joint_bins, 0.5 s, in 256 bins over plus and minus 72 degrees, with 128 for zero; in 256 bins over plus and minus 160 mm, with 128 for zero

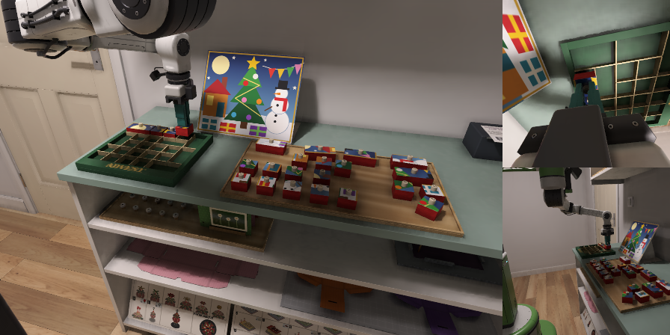R joints -78 81 104 96 -79 -77 69, 728 213 79, 0 0 -100, -100 -1 0, 12. Torso joints 454. Base. Camera -86 -238 467, 82 23 -52, 27 -96 0

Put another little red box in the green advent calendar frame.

129 126 131 125 130 132 129 0 128 128 128 128
